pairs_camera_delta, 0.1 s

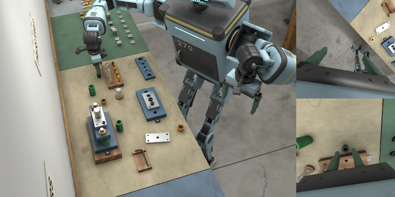R -274 -158 1734, 4 70 72, -30 -68 67, 37. L 329 14 1159, 4 69 72, -74 -47 49, 110. Base. Camera 2060, -4 -69 -72

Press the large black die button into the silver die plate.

R: position x=+0 y=+4 z=+3 | L: position x=+0 y=+0 z=+0 | base forward=+0 left=+0 turn_left=+0.0
